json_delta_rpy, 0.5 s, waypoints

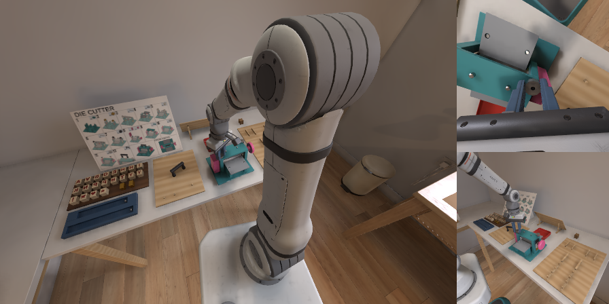R 441 84 134, 0 0 -100, -67 75 0, 23. Base. Camera 0 135 657, 65 -13 -75, -19 -98 0

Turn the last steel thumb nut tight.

{"arm": {"position": {"x": 0.4, "y": -0.5, "z": 0.1}, "rotation": {"roll": -0.1, "pitch": 0.2, "yaw": -65.0}, "grip": 0.00}, "base": {"forward": -0.3, "left": 0.0, "turn_left": 0.0}}
